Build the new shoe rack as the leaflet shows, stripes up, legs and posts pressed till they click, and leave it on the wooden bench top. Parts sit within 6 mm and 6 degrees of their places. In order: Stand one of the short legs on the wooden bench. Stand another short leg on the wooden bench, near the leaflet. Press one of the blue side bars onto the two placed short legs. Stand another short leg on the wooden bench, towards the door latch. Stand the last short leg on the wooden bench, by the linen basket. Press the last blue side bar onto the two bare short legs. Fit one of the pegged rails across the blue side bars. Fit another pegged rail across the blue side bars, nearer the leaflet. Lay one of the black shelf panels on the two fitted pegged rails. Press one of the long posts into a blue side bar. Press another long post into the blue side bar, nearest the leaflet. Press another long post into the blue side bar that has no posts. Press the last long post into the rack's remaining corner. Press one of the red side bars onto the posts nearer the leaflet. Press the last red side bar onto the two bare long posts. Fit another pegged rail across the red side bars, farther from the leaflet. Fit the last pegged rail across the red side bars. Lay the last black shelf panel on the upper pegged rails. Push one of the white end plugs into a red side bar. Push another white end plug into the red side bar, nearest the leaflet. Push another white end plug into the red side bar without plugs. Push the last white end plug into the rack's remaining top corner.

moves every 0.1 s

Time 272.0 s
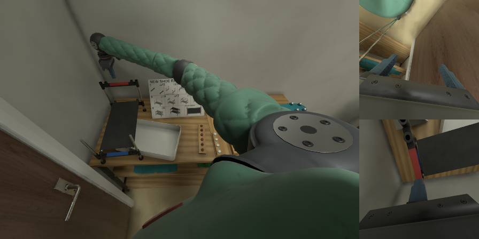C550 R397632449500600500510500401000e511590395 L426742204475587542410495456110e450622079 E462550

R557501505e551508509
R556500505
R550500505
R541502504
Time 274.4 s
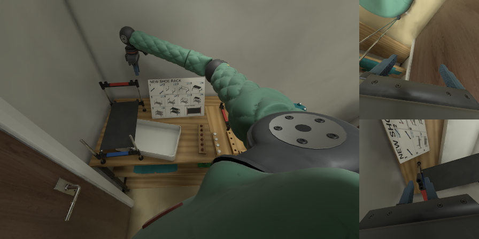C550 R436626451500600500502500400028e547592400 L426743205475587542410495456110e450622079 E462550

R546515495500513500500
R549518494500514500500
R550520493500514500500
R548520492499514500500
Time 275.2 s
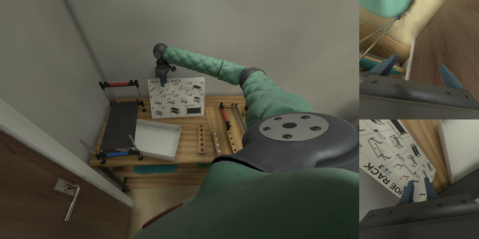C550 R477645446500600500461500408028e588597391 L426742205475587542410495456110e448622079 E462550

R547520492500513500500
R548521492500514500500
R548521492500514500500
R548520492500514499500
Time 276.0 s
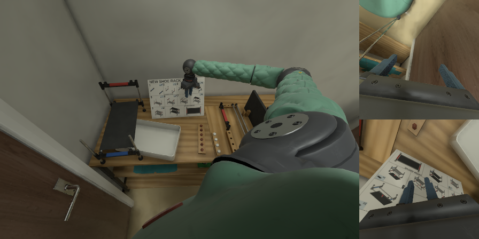C550 R519665440500600500427500432028e622588376 L425743205475587542410495456110e448622079 E462550

R548520492500514500500
R547520492500513500500
R547520492500513500500
R548520492500514500500
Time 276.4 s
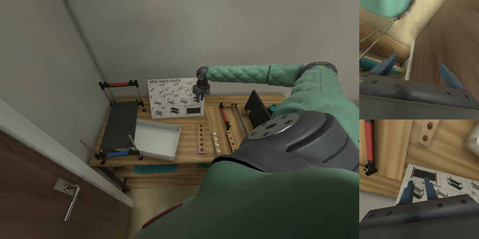C550 R540674437500600500414500449028e634579369 L425743205475587542410495456110e447622079 E462550

R548520492500514500500
R547520493500514500500
R548521492500514500500
R547520492500513500500
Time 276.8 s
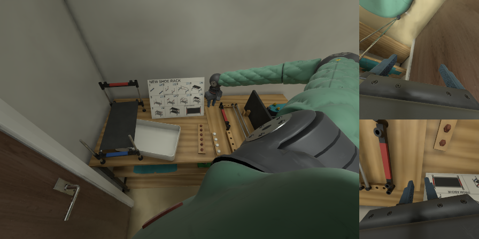C550 R561684435500600500405500468028e642568363 L425743205475587542410495456110e447622080 E462550

R548520492500514500500
R548520493500514500500
R544518493501513500500
R540517493501511499500
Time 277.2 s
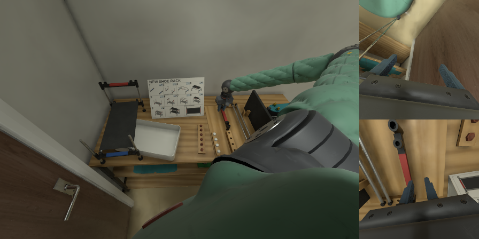C550 R581693432500600500401500488028e646559360 L424743205475587542410495456110e447622080 E462550

R532512495500509499500
R520508495500506500500
R509502498
R503499499
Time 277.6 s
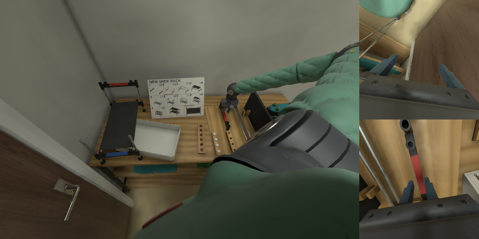C550 R588697431500600500400500495028e647556359 L424743205475587542410495456110e446622080 E462550

hold
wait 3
R499498498
R498498498
hold
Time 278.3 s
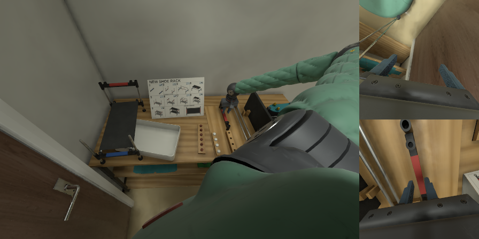C550 R588697431500600500400500495028e647557359 L424743205475587542410495456110e446622080 E462550

R499498499
hold
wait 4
R500506498
R500514498500501500500
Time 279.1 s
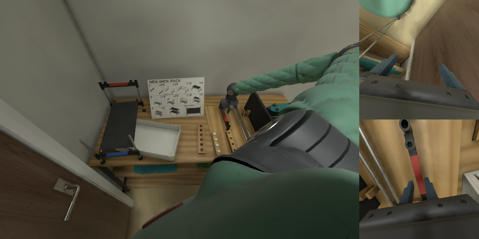C550 R588698431500600500400500495028e647558360 L424743205475587542410495456110e447622080 E462550

R499520498
R499521498
R500517499
R500512499
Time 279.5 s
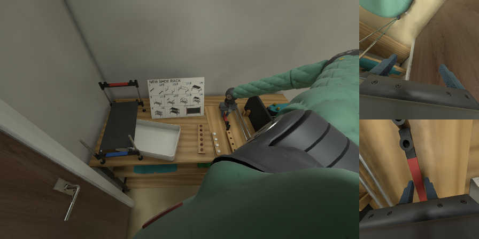C550 R588707430500600500400500496028e645565360 L424743205475587542410495456110e447622080 E462550

R500506499
hold
hold
hold
R500498499500500500472
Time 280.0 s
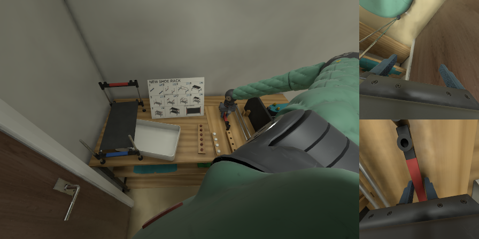C550 R588709431500600500400500496028e645566361 L424743205475587542410495456110e447622080 E462550

hold
hold
hold
hold
hold
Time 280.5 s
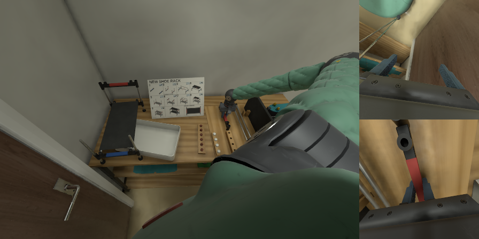C550 R588709431500600500400500496018e645566361 L424743205475587542410495456110e447622080 E462550

hold
hold
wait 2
R500488498
R500475498
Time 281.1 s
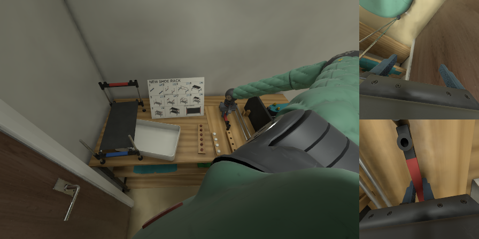C550 R588706430500600500400500496018e645565360 L424743205475587542410495456110e446622079 E462550

R500461499
R499452499
R500447500
R499449498
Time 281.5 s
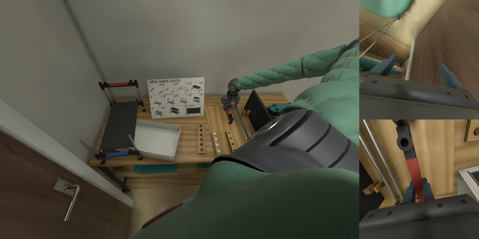C550 R588686431500600500400500496018e648550358 L424743205475587542410495456110e447622080 E462550

R493455496499498500500e506474491
R484463494500495500500
R472467489500492500500
R461470484500490500500
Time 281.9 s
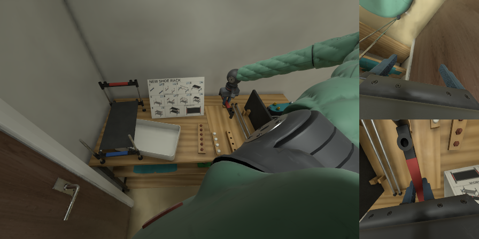C550 R579670427500600500401500487018e650540355 L424742205475587542410495456110e446622079 E462550

R454475481500489500500
R452478481500488500500
R451481481500487500500
R452483480499487500500
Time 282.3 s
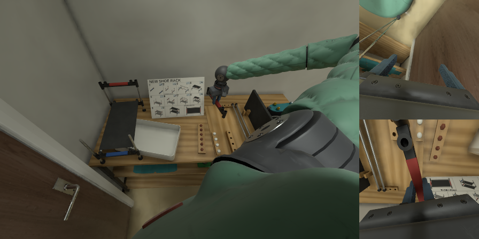C550 R558661419501600500405501469018e649544357 L425742205475587542410495456110e447622080 E462550

R452483480499487500500
R450483480500487500500
R450483480500487500500
R452483481500487501500
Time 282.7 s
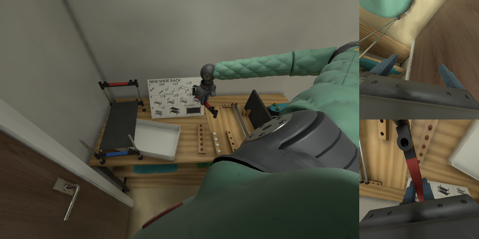C550 R536654411501600500413500450018e645558362 L425742205475587542410495456110e447622079 E462550

R452483481500487501500e483533514
R451483479500487500500
R452483480500488500500
R451484480500487500500
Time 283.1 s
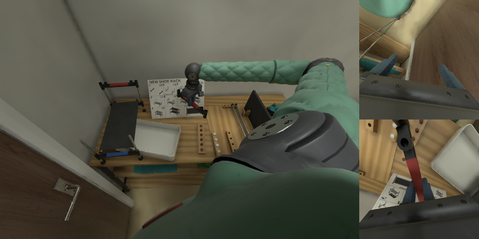C550 R515648403500600500425500434018e636575368 L425743205475587542410495456110e447622080 E462550

R450482480500487500500
R451482480500487500500
R451483480500487500500
R450483480500487500500e455531521
